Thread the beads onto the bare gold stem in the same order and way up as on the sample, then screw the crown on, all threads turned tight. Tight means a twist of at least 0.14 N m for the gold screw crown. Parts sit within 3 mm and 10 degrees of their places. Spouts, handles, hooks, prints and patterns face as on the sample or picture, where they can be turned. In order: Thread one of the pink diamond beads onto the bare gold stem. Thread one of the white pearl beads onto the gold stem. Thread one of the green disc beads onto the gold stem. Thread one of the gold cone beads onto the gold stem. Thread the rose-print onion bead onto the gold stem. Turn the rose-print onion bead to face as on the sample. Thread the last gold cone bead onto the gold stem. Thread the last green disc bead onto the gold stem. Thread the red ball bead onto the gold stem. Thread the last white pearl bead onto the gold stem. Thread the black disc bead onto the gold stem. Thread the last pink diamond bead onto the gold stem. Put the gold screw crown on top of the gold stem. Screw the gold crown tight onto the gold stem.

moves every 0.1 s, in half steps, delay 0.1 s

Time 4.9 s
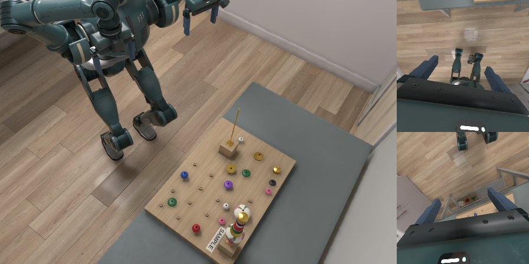C556 R446698448500600499578501563110e376667459 L514694495501600499422500437110e517663566

hold
R500496500 L500496500
R500484500e500484500 L500484500e500484500
R500468500e500466500 L500468500e500466500
R500456500e500456500 L500456500e500458500
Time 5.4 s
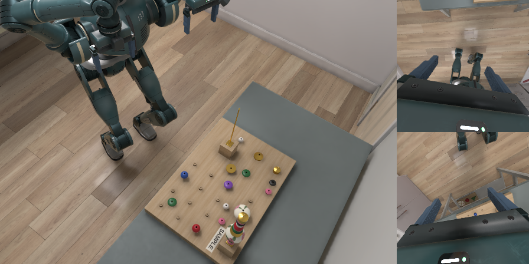C556 R446695448500600499578501563110e377666459 L514691495501600499422500437110e516661566

R500448500e504456501 L500448500e498458496
R500452500e502458501 L500452500e498458499
R500458500e500460500 L500458500e500458500
R500458500e500460500 L500458500e500460500
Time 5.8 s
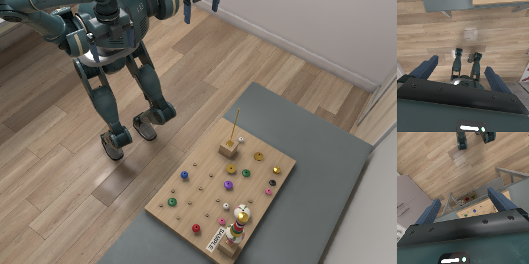C556 R446685448500600499578501563110e377656459 L514681495501600499422500437110e516652566

R500462500e500460500 L500462500e500460500
R500464500e498460499 L500464500e500460500
R500462500e498460499 L500460500e502460501
R500466500e498460499 L500464500e503460502
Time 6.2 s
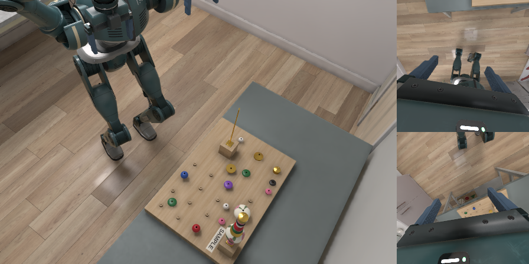C556 R446676448500600499578501563110e377647459 L514672495501600500422500437110e516643566

R500480500e497468498 L500480500e502468504
hold
hold
hold
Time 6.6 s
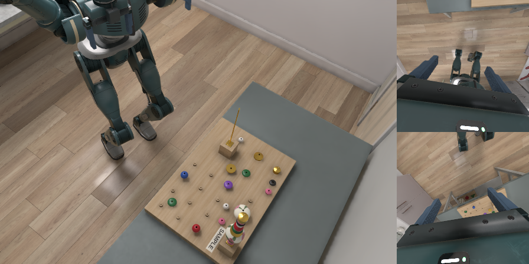C556 R446673448500600499578501563110e376641459 L514669495501600499422500437110e517636567

hold
hold
B506499505
B519496515
B533493526
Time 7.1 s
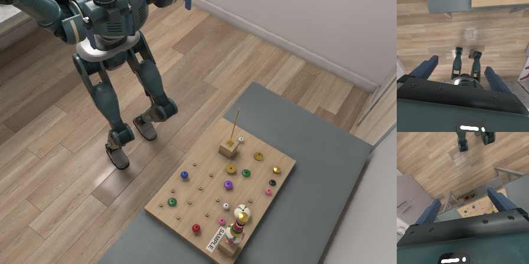C556 R447672447500600499578501563110e377641458 L514668495501600499422500437110e517637566

B545491536
B553490543
B558490546
B558490547
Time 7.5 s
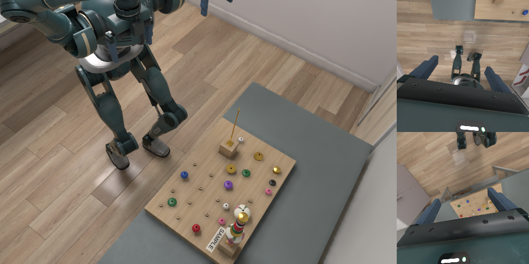C556 R466672433500600499571501571110e396641437 L528668488501600499429500429110e523637559

B555490545
B549490540
B539492532
B527495522
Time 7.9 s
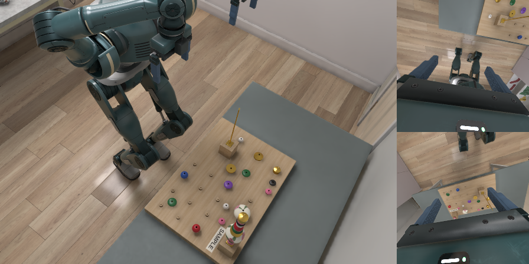C556 R495673418500600499561501580110e424641413 L548668480501600500439500420110e533637551

B512498510
hold
hold
hold
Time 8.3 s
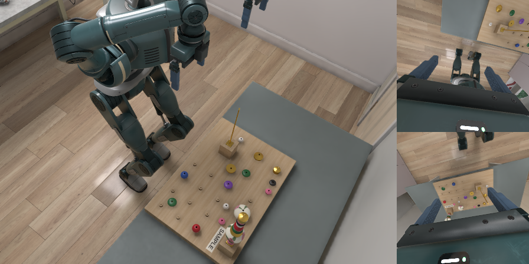C556 R503673415500600499557501582110e433641406 L555668479501600500443500418110e537637549

hold
R502500499
hold
hold
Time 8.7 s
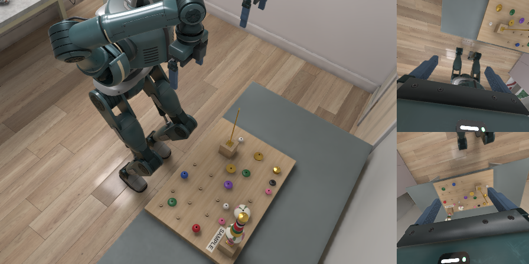C556 R503672415500600499557501582110e432641407 L554668479501600500443500418110e537637549

hold
hold
R500500500500502500500
R502502499499506498500
R505506496500512497500e500506493
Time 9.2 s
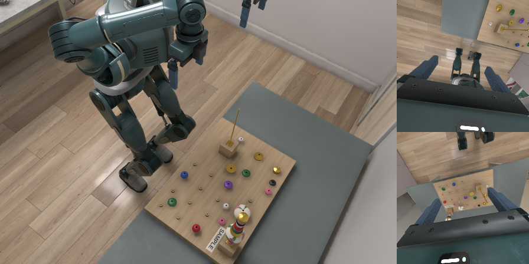C556 R503672415500600499558501582110e432641407 L554668479501600500443500418110e537637549

R505508494500518497500
R504510492499524496500e498510487
R507512492500528493500e496514481
R508514491501534492500e497516480
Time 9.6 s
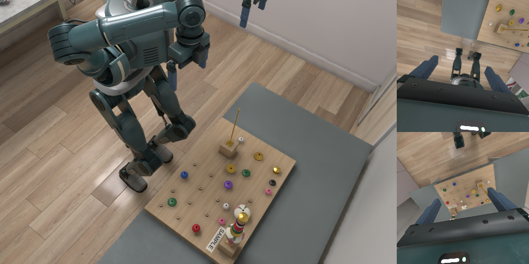C556 R504674414502600499568499573110e432643405 L554668479501600500443500418110e537637549

R509514488501538492500e496518481
R511514487503542490500e495520479
R513516488503546488500e493520478
R512518486505552486500e492522476
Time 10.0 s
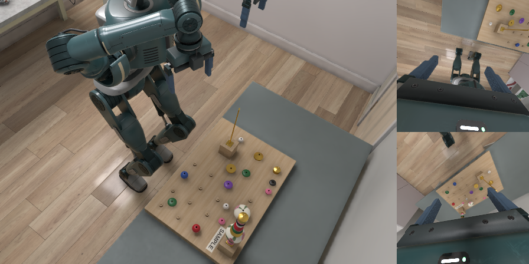C556 R506677412509600498586493551110e431647400 L554668479501600500443500418110e537637549

R514516485507556485500e491526474
R514516485508558484500e491528474
R514514485511560482500e489530475
R514514485514562482500e488530474
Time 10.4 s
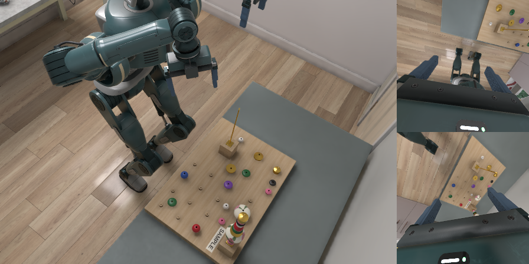C556 R509681409519598497597481512110e429652395 L554668479501600500443500418110e537637549

R514512485516562481500e489530475
R514510485517562480500e486532478
R514508485519562479500e485534479
R513506483522562479500e485532479
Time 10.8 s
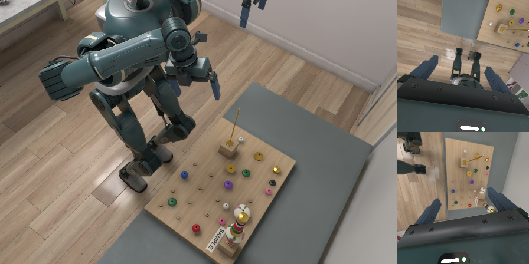C556 R512683405532595496588468464110e427659390 L554668479501600500443500418110e537637549

R511504485523560478500e483532480
R509504486525558477500e483532483
R508502484526556478500e482530486
R507500485527552480500e483528487
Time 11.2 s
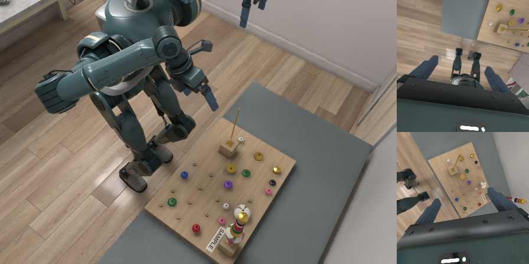C556 R515685402546588494556466424110e423666385 L554668479501600500443500418110e537637549

R505498486527548480500e485528489
R505496486525544479500e484524492
R503498488524540482500e485522493
R503496490523536483500e488520494
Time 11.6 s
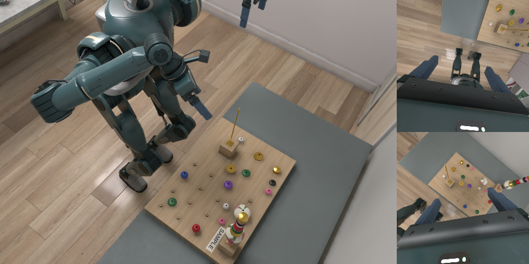C556 R516684399557581492519477404110e420672383 L554668479501600500443500418110e537637549

R502496489521532485500e488518494
R501496492518526487500e489516495
R500498493515520489500
R501498494511516492500
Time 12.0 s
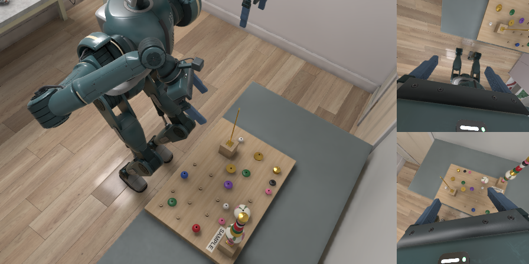C556 R516683396565576490493493401110e417676382 L554668479501600500443500418110e537637549

R500498497508512494500
R499498498505506496500
hold
hold
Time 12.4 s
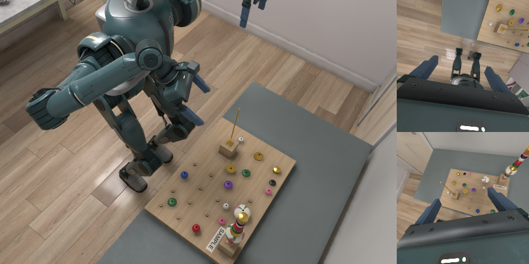C556 R516683396567573489484500401110e416677382 L554668479501600500443500418110e537637549

hold
E493505
E471522
E444542
E425557
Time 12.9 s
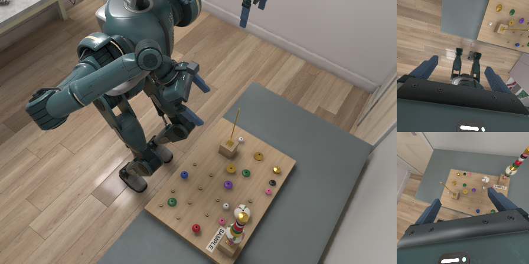C556 R516683396567573489484500401110e415677382 L554668479501600500443500418110e537637549

E428555
E451537
hold
hold
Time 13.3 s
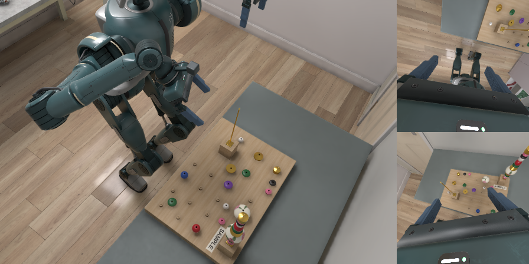C556 R516683396567573489484500401110e416677382 L554668479501600500443500418110e537637549

hold
hold
hold
hold
R506518487500502500460 L502500501
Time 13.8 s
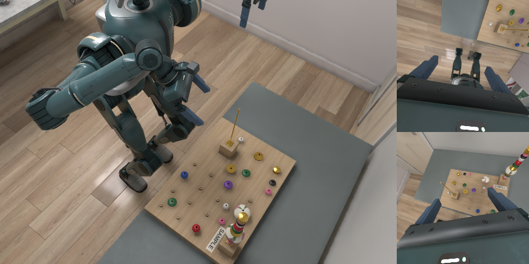C556 R516683396567573489484500401110e416677382 L554668479501600500443500418110e537637549

R513540473500502500460 L502500504e511504502
R518558457501502498460 L504500505e516508505
R524570449501502498460 L506502506e514508507
R524576444500504500460 L506500509e509506508
